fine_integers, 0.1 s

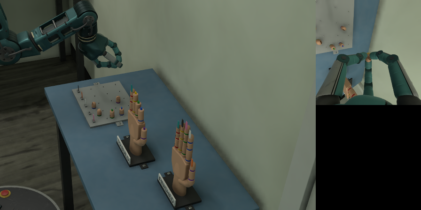R 418 263 204, 55 43 -72, 73 16 66, 8, tips 0 -12 150, 11 6 150, -11 6 150. Base. Camera 905 -1133 1088, -19 79 -58, 96 27 5
41783,26347,20355,15796,22254,10664,805,0,-1189,15011,1080,624,14989,-1092,630,15006,0,0,0

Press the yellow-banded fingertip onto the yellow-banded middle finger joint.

43989,23085,22616,10210,22974,9420,4701,0,2423,11997,-3085,-1756,10160,3060,-1742,10182,26,0,-2
